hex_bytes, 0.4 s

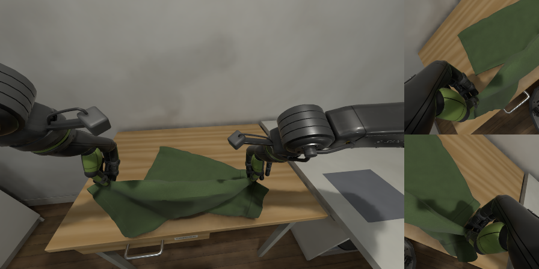R 145 347 244, 0 97 -22, -3 22 97, 0, tips 16 48 121, 19 58 126, 4 53 124, -13 51 122, -28 52 109. L -215 277 187, -2 96 -27, -5 -27 -96, 0, tips 16 -45 121, 20 -59 125, 4 -54 124, -13 -52 122, -27 -53 110. Base. Head -6 38. Camera 1325, 0 61 79, 100 0 0

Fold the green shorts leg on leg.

8119017DD74F82C8CDFFF8008008008008008008008008008008008008008008007F86067038D97E5887FFF800800800800800800800800800800800800800800800800800800800800
